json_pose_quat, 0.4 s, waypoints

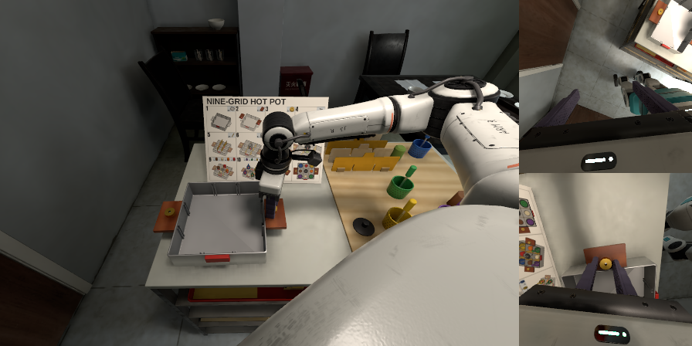R 409 -277 83, 1 0 -100, -66 75 -1, 36. L 301 322 497, 0 0 -100, 0 -100 0, 128. Base. Head -34 45. Camera 137 -46 574, 59 -40 -70, -57 -82 0
{"right": {"position": [0.409, -0.277, 0.083], "rotation": [0.002, -0.351, 0.936, -0.002], "gripper": 0.036}, "left": {"position": [0.301, 0.322, 0.497], "rotation": [0.000, 1.000, 0.001, 0.000], "gripper": 0.128}, "base": [0.000, 0.000, 0.000], "head": [-0.602, 0.781]}

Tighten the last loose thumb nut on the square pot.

{"right": {"rotation": [0.002, -0.350, 0.937, -0.002], "gripper": 0.017}, "left": {"position": [0.301, 0.322, 0.496]}, "head": [-0.600, 0.780]}
